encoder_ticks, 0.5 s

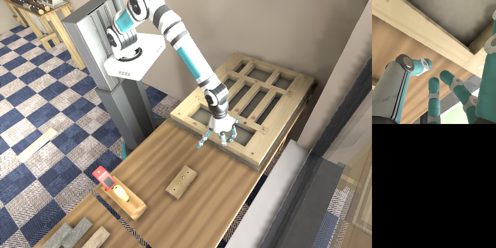R joints 23 47 88 0 34 12, 652 -253 104, 16 -7 -98, 81 -56 18, 19, tips 0 -18 147, 111 -36 131, 10 14 147, -10 15 146, -112 -36 129. Torso joints 732. Base. Camera 783 -794 900, -32 55 -77, 92 37 -11
2312,2581,3053,2048,2440,2179,19,0,-18,147,111,-36,131,10,14,147,-10,15,146,-112,-36,129,732,0,0,2048

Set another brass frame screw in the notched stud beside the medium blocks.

2435,2562,3147,2058,2282,1895,20,0,-18,147,114,-37,128,10,14,147,-10,15,147,-112,-36,130,732,0,0,2048
